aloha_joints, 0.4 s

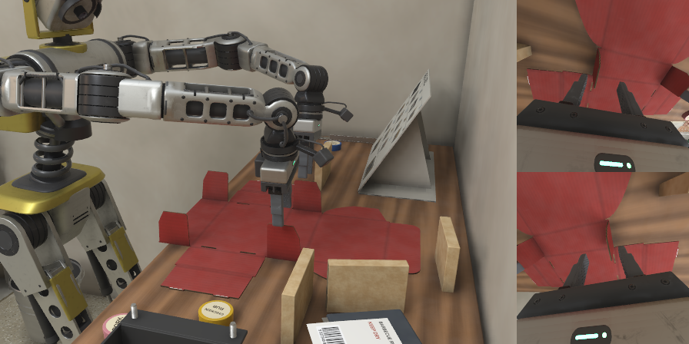R joints 95 14 -105 43 112 -80 22, 605 -126 103, -1 17 -98, 6 -98 -17, 55. L joints 96 16 -106 53 111 -76 37, 590 104 104, 2 -18 -98, 7 -98 18, 55. Torso joints 423. Base. Camera 869 -1007 515, -31 89 -34, 94 33 0
[1.676, 0.287, -1.842, 0.921, 1.938, -1.326, 0.649, 0.50, 1.650, 0.247, -1.829, 0.745, 1.959, -1.396, 0.388, 0.50, 0.423, 0.000, 0.000, 0.000]

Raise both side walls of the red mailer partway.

[1.693, 0.279, -1.846, 0.918, 1.927, -1.352, 0.657, 0.50, 1.665, 0.244, -1.835, 0.746, 1.946, -1.416, 0.396, 0.50, 0.423, 0.000, 0.000, 0.000]
